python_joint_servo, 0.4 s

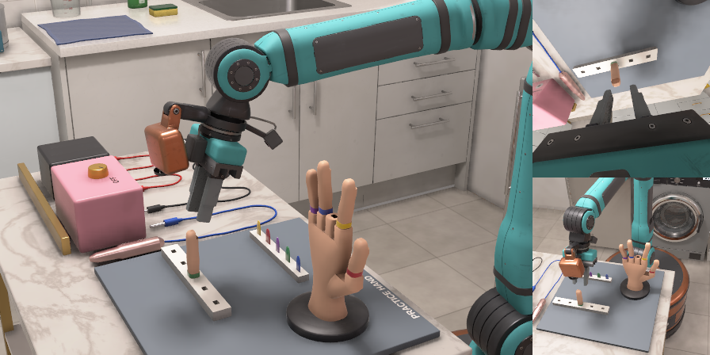R joints 7 -6 104 4 64 -13, 661 -57 150, 31 3 -95, -9 100 0, 31. Camera 965 978 674, -34 -85 -40, -93 38 -1
arm.servo_j([0.119, -0.107, 1.818, 0.073, 1.114, -0.231])
arm.gripper.move(0.031)

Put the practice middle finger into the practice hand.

arm.servo_j([0.134, -0.087, 1.832, 0.075, 1.080, -0.248])
